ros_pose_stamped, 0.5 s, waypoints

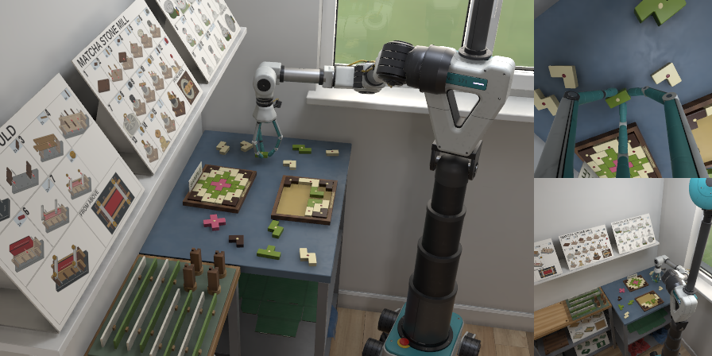R -77 -695 919, 0 0 -100, 65 76 0, 24, tips 0 -19 199, 15 9 199, -16 9 200. Base. Camera 1787 285 2198, -74 -39 -55, -46 89 0
pose: {position: {x: -0.0770, y: -0.6951, z: 0.9189}, orientation: {x: 0.348, y: 0.937, z: 0.002, w: 0.002}}
gripper: {position: 0.0235}
thumb: {thumb_x: 0.0000, thumb_y: -0.0189, thumb_z: 0.1994}
index: {index_x: 0.0146, index_y: 0.0087, index_z: 0.1992}
middle: {middle_x: -0.0160, middle_y: 0.0093, middle_z: 0.1995}
base: {forward: 0.0000, left: 0.0000, turn_left: 0.000}

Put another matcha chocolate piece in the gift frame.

pose: {position: {x: 0.0013, y: -0.5210, z: 0.9323}, orientation: {x: 0.352, y: 0.936, z: 0.003, w: -0.002}}
gripper: {position: 0.0090}
thumb: {thumb_x: 0.0000, thumb_y: -0.0153, thumb_z: 0.1986}
index: {index_x: 0.0125, index_y: 0.0057, index_z: 0.1991}
middle: {middle_x: -0.0117, middle_y: 0.0056, middle_z: 0.1982}
base: {forward: 0.0000, left: -0.0001, turn_left: 0.000}
